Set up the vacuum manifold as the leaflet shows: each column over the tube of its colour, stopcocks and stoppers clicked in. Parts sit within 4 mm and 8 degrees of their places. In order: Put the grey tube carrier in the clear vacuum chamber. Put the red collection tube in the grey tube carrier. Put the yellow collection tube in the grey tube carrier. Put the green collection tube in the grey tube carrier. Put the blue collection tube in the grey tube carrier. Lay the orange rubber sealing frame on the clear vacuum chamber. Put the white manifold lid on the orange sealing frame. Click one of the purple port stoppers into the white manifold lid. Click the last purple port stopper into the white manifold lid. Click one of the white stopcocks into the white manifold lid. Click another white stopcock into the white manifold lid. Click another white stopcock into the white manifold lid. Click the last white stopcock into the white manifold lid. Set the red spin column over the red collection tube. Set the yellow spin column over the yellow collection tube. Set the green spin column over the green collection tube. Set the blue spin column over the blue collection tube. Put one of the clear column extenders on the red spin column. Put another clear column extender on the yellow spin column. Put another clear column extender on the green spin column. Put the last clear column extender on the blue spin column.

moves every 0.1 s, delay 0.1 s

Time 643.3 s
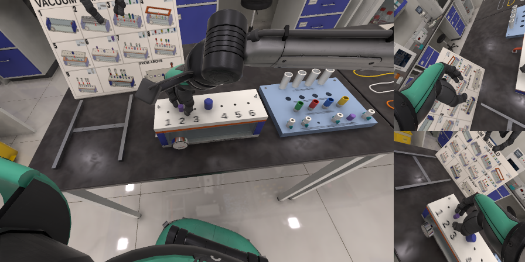C555 R483574318495600504442494581024t515527625i524566625m506566626r490540562l479539557e583527275 L444538358500600500440500420036t515479624i524428625m507427625r490460566l478461559e380521279 E517546

R526475499500502500500t500501500
R543484501499503500500r500501501l500500501
R554493501499504499500r500501501e539499472
R558499501499504499500r500501501e540500467
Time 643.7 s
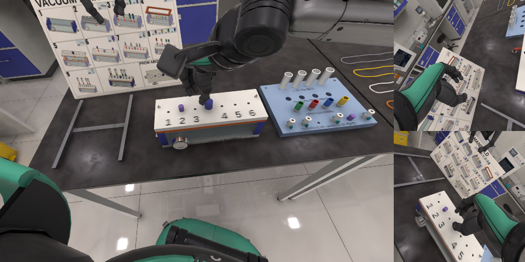C555 R495566318495600504444494583023t515528625i524565626m506566626r490540565l479539559e590523270 L444538358500600500440500420036t515479624i524428625m507427625r490460566l478461559e380521279 E517546

R559502501499505499500r500500501e537503465
R559504502499505499500r500500501e534506463
R559506502498505499500e531507462
R559507502498505499500e526505462
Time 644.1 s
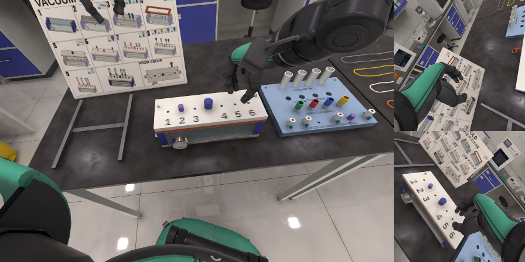C555 R519567319497600504450495586023t515528625i524565626m506566626r490540566l479539560e606525256 L444538358500600500440500420036t515479624i524428625m507427625r490460566l478461559e380521279 E517546

R559509501498506499500
R558510502499506499500
R558511502499505499500
R558511502499505499500
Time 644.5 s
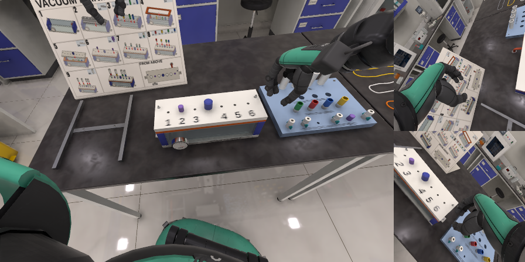C555 R543571320498600502457497590023t515528625i524565626m506566626r490540566l479539560e615528240 L444538358500600500439500420036t515479624i524428625m507427625r490460566l478461559e380521279 E517546

R558511502499506499500
R558512501499506499500
R558513501499505499500
R557515501499505499500e505502476
